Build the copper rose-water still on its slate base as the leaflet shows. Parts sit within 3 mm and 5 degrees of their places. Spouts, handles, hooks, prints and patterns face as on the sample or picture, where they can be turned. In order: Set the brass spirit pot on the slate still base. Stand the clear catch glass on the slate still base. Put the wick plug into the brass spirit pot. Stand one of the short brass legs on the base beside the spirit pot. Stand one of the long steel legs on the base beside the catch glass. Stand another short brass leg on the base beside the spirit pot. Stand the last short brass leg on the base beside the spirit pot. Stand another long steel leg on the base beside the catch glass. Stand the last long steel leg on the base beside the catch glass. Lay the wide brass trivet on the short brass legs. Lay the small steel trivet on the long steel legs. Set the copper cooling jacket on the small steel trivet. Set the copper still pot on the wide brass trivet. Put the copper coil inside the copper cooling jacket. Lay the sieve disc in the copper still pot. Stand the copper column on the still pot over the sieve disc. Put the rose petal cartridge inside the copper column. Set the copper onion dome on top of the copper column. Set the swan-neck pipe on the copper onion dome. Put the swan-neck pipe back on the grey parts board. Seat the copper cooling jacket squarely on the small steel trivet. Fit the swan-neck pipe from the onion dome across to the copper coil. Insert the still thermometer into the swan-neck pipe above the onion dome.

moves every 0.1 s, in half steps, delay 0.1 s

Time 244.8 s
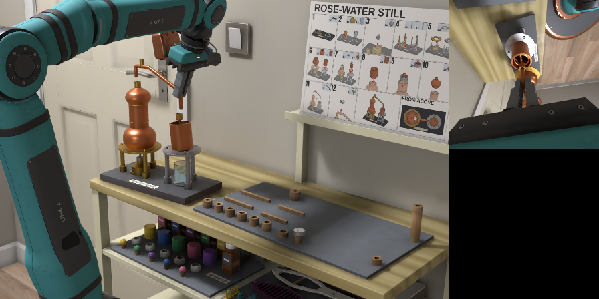C517 R472585643472594521441500420008

R525474469500502500500
R550488446499506498500
R571496425496512498500
R587506409495520496500
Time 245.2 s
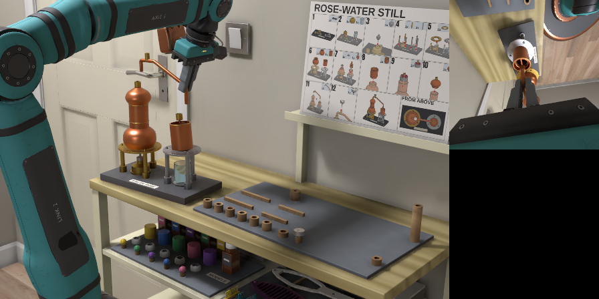C517 R476582639472594521440500420008

R593510402492528496500
R593514402492536496500
R591516404490542495500
R589518408492544494500
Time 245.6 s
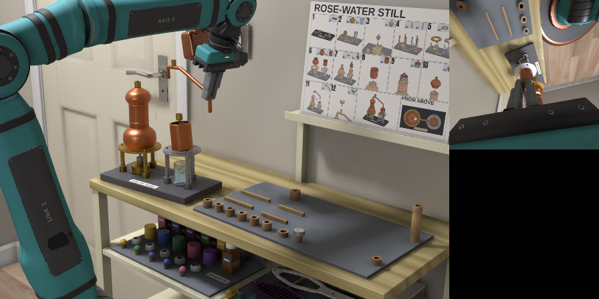C517 R492584622477595522427498432008

R585518410492546493500
R584518411492546494500
R584520412493548493500
R585522413494546494500
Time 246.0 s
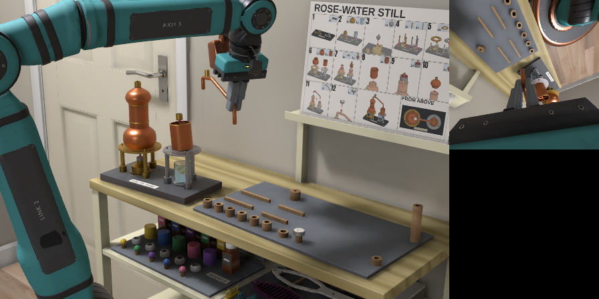C517 R507587607485596523412498453008

R585524413496546494500
R586524412498546495500
R584524412497548495500
R585526413499548496500
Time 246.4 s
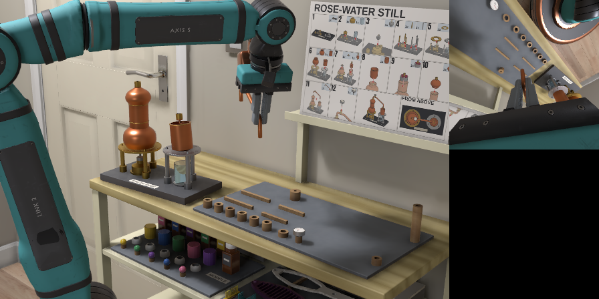C517 R519590595493597524403499474008

R584528414499548494500
R583530415501548494500
R583532414502548494500
R583534415504546496500
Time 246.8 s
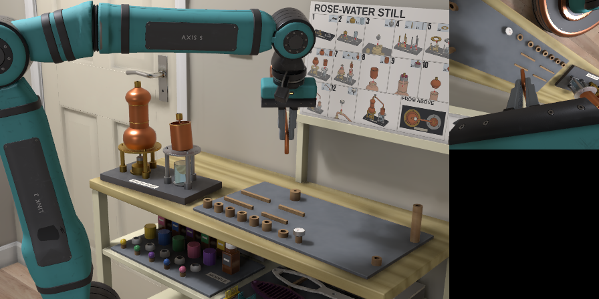C517 R535596579503597525400502505008

R583536415504546496500
R583538417505546495500
R582540417505546495500
R581542419507546496500
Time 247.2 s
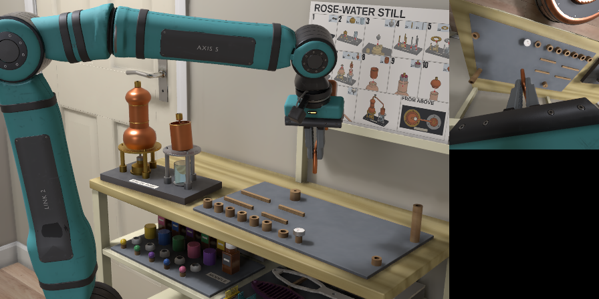C517 R547601567510596526404503528008

R579548418509546497500
R580554419509546496500
R579562418509544495500
R576572421508538498500
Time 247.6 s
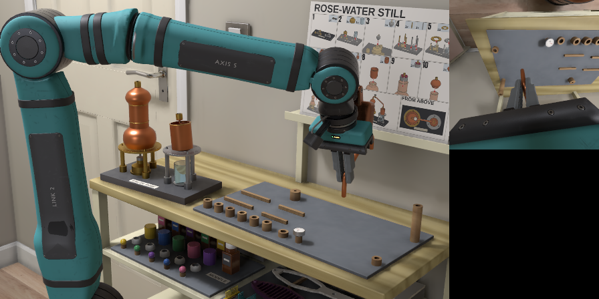C517 R563610552519594527416502554008

R571580427508532497500
R557584440506522498500
R540580458503514497500
R524568476
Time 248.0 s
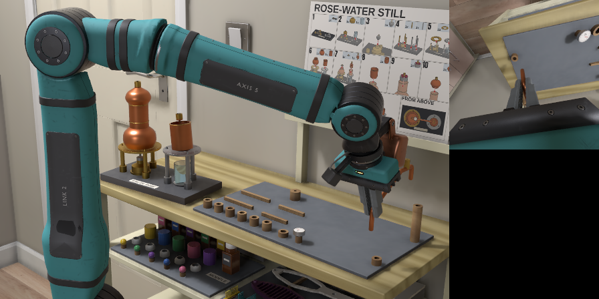C517 R574624540525593527427500568008

R509554489
R502536496
R499522499
hold
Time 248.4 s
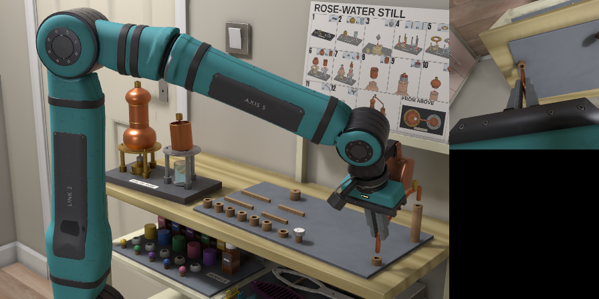C517 R576633538526593526428500569008

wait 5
R496496501
hold
hold
hold
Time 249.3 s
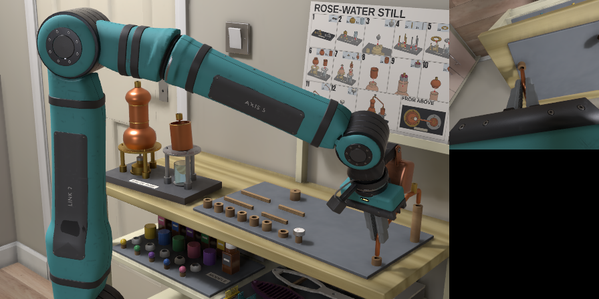C517 R576634538526593526428500569008

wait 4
R499498501501500499500
R499500501503500497500
R500504500
R500508500
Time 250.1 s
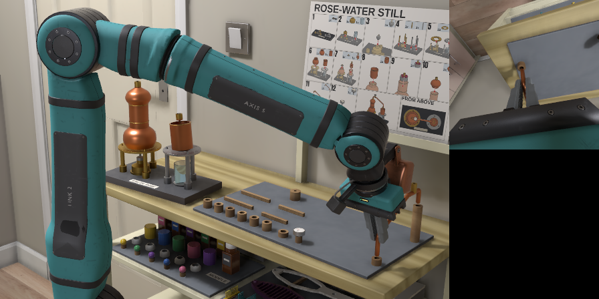C517 R576634538526593527428500569008

R499510499501500499500
R497512500
R497496500
hold
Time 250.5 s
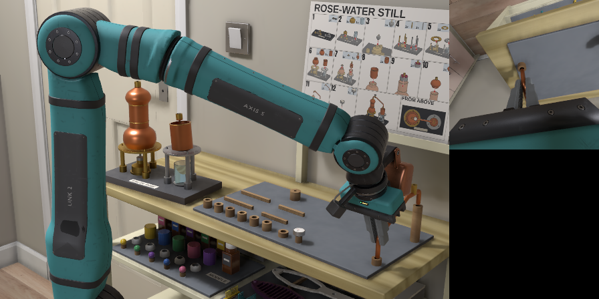C517 R577635538527592528428500569008

hold
hold
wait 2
R497492500
R497488500
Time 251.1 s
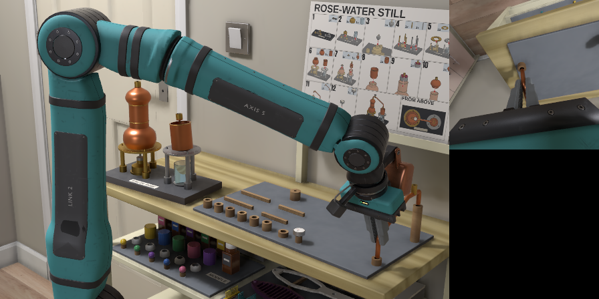C517 R577635538527592528428500569008

hold
hold
hold
hold
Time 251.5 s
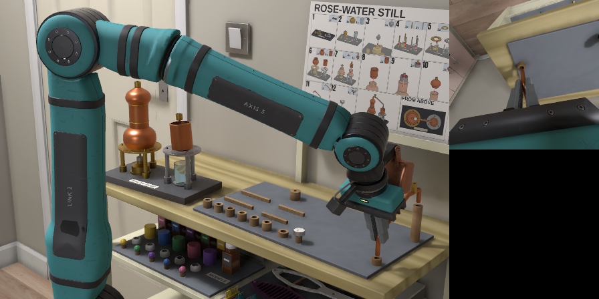C517 R577634538527592528428500569008

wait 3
R497498500
R496502501499500501500
R496504501
R497508500
R497508500
R497510500
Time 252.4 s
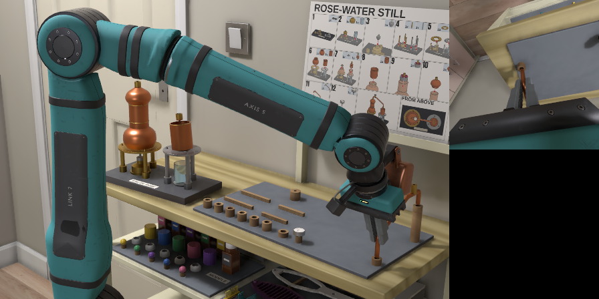C517 R576635538526593527428500569008

R499510501
R499512501
R499510501
R497510503
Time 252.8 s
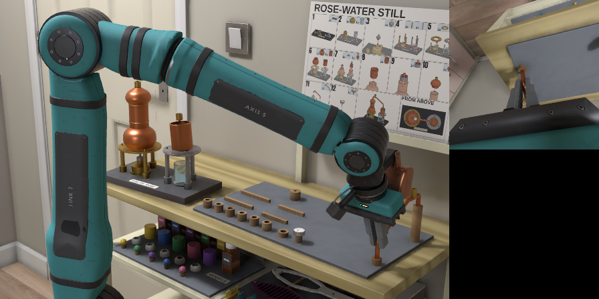C517 R576637538526593527428500569008

hold
hold
R499500501
hold
hold
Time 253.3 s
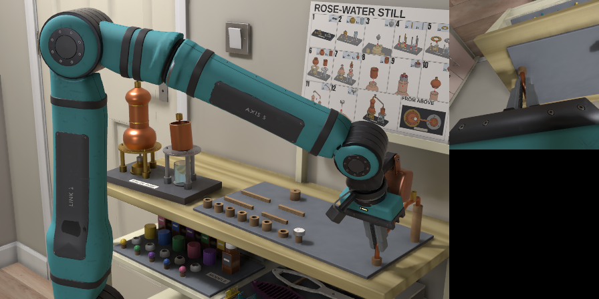C517 R576639538526593527428500569008

R497498500
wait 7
R497498500500500500512
hold
hold
hold
hold
hold
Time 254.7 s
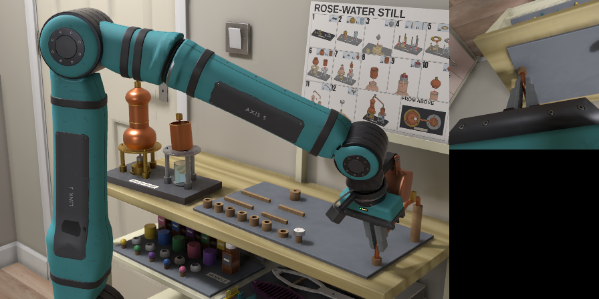C517 R576639538526593527428500569010

hold
hold
R499484501
R499470501
R499452501
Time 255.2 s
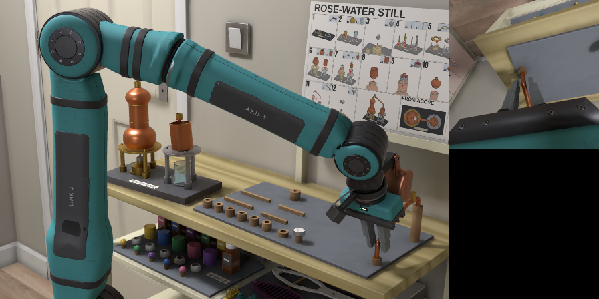C517 R576638538526593527428500569020

R494438503
R484420515
R467408532499500501500
R445406556496500501500
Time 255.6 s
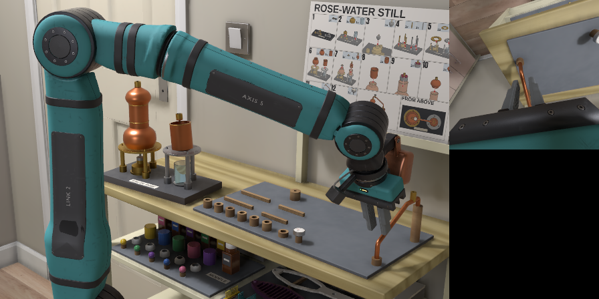C517 R575628539526593527428500569020

R428412572494498503500
R412424585491498503500
R405436591491498503540
R400446595490498504540
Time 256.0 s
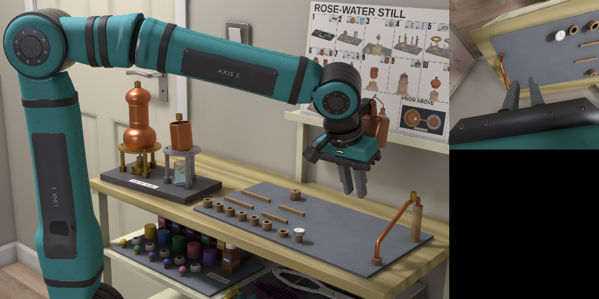C517 R564614551524594524428501569022

R400452598489496505537
R400456598489496505500
R398460598489496505500
R397462598488496505500
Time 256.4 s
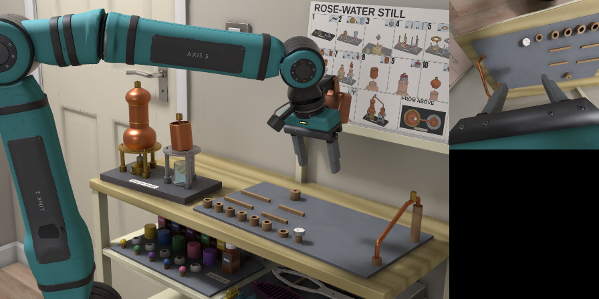C517 R548606568522596517426504567070

R396466600488496505500
R399468600488496505500
R396470600488496508500
R396472600488498508500
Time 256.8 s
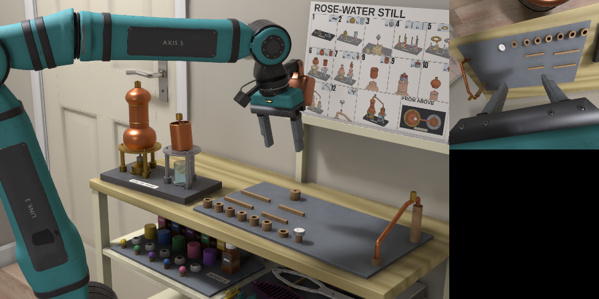C517 R531600584519598510425508566070

R396474600488498508500
R397476601490496506500
R396478602490496506500
R395480602490496506500
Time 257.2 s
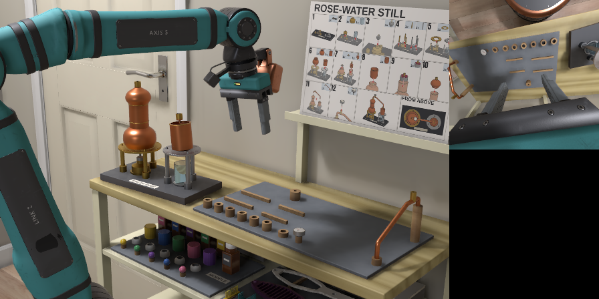C517 R514596601516599503424510564070

R395480602489496509500
R395482602489496509500
R396484604489496509500
R394488605491498507500
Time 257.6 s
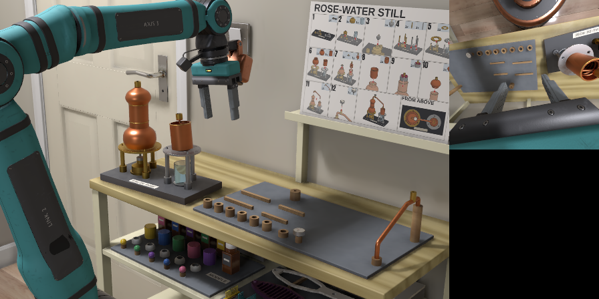C517 R497593618512599497422512561070

R396490604492498506500
R401492597494498505500
R411498588
R426502571
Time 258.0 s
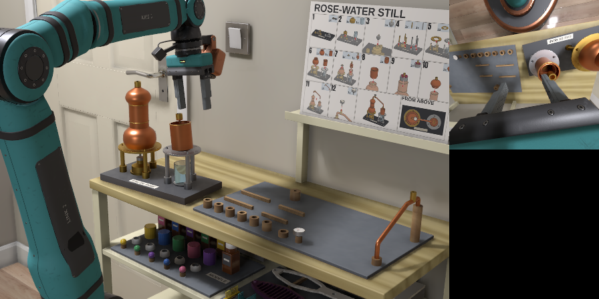C517 R480592634510599492421513560070

R444510555500500503500
R467522532
R486532515
R497532502
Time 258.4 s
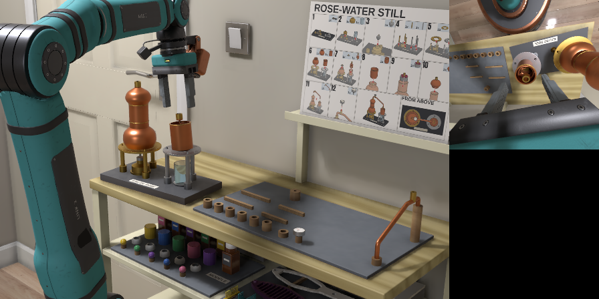C517 R472594643509599491421513560070

R500526497
R500516497
hold
hold
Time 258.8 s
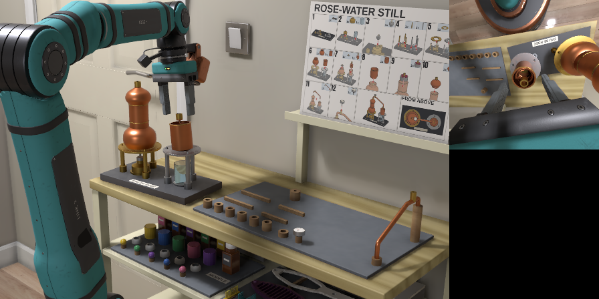C517 R472598643509599491421512560070

hold
hold
hold
hold
hold
R500498497
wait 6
R499510498501500502500
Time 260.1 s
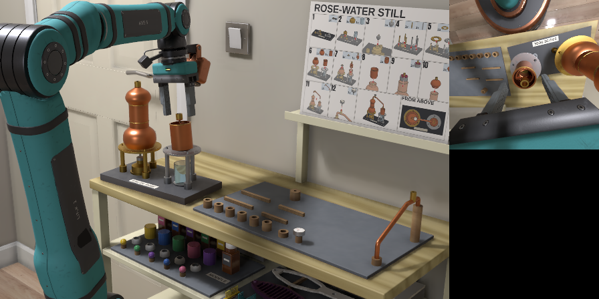C517 R472599643509599491421512560070

R500522497
R502536496
R502542496
R502538496
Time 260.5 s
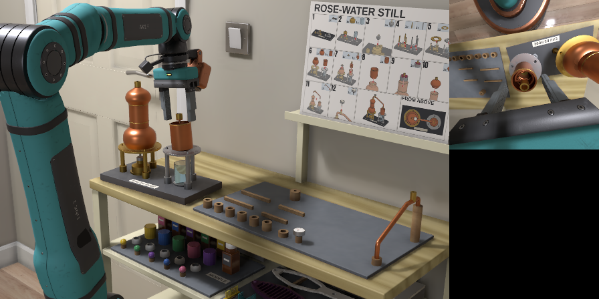C517 R472603643508599492421512560070

R502528496
R500514497
hold
hold
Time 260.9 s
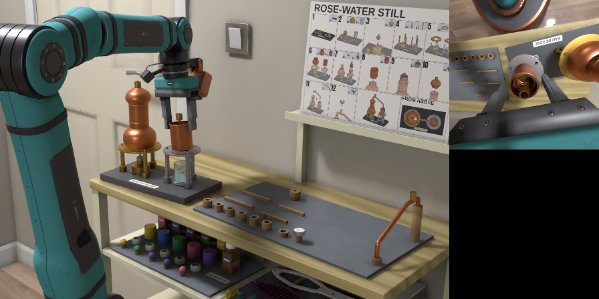C517 R473608642508599491421511560070

R499500498503498500472
hold
hold
R499498498500500500500
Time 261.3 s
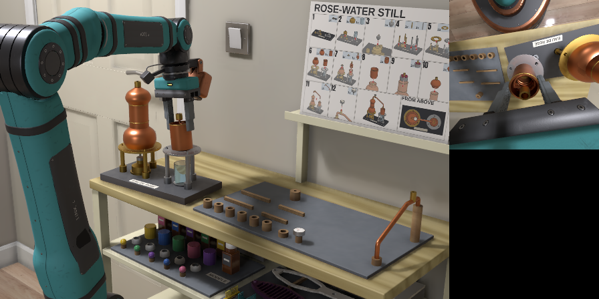C517 R473608642508599493420511559053

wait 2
R499492498
R499490498
R499488498502500503500
R500490497506500505500
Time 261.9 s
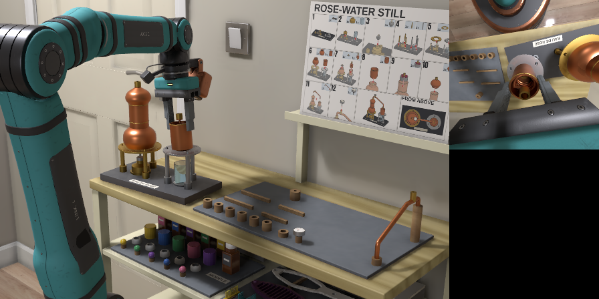C517 R473608642508599492420511559054

R501492494509500508500
R502492493510500510500
R502492496510500510500
R502490496508500507500
